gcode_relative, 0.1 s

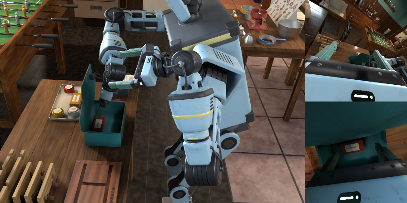R 449 -3 106, 36 -4 -93, -9 -100 1, 110. L 353 355 517, 87 -38 -31, -27 -90 35, 110. Base. Camera 338 1187 1002, -9 -81 -59, -100 7 4

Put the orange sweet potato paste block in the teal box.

T1 G91 G1 X-2.4 Y-22.2 Z4.5 A-0.1 B0.1 C0.6 S109.7
